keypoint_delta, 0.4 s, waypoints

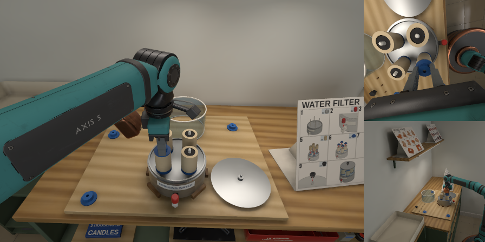R -52 385 382, 0 100 0, 1 0 -100, 28. Camera 573, 0 61 79, 100 -1 0

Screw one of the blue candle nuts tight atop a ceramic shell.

R500500500510501488489501512
